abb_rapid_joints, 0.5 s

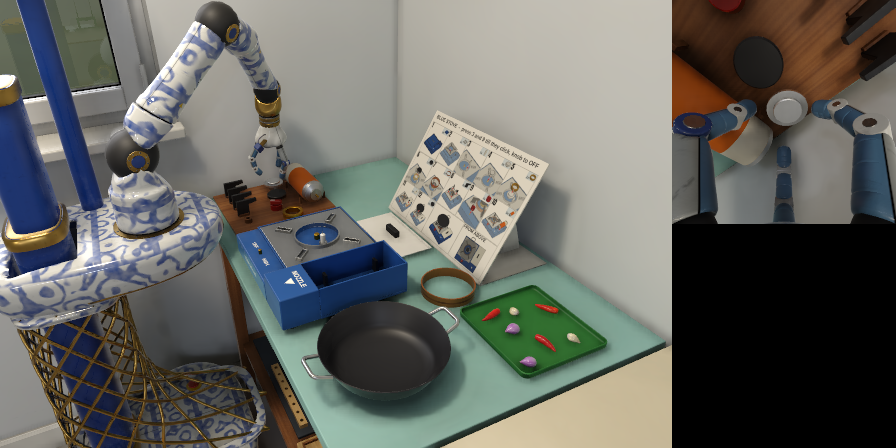R joints -8 40 32 105 -25 39 -57, 443 274 78, -1 10 -100, -35 93 9, 66, tips 0 -41 146, 35 21 146, -35 20 147. Torso joints 524. Base. Camera 54 -1198 738, 32 81 -50, 92 -39 -5
MoveAbsJ [-8.3,40.3,32.4,105.1,-25.1,39.2,-57.5], vmax, fine, tool0;
g_MoveTo 65.5;
Set_thumb [0.0,-40.8,146.4];
Set_index [35.1,20.7,146.3];
Set_middle [-35.2,20.4,146.5];
Set_torso [524.2];
Set_base [0.0,0.0,0.0];

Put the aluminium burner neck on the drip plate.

MoveAbsJ [-11.6,45.0,29.6,104.2,-27.8,35.3,-55.5], vmax, fine, tool0;
g_MoveTo 53.7;
Set_thumb [0.0,-34.8,146.2];
Set_index [29.0,17.1,146.1];
Set_middle [-28.8,16.9,146.3];
Set_base [0.1,0.0,0.0];
